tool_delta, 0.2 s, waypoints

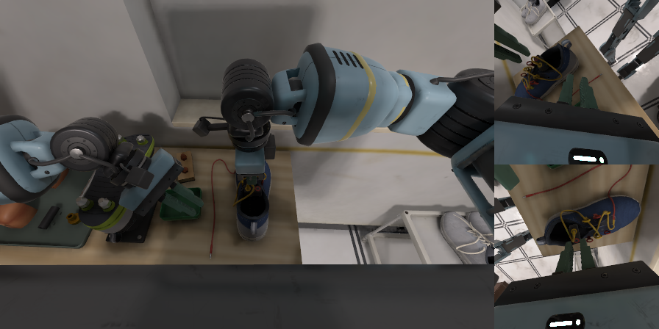R 10 373 242, 5 100 2, 0 -2 100, 14. L -111 387 176, 64 75 -16, -64 40 -66, 14. Base. Head 0 54. Camera 1350, 0 81 59, 100 0 0

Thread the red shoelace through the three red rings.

R488505499491510503500 L501506506493493516500 B500500500
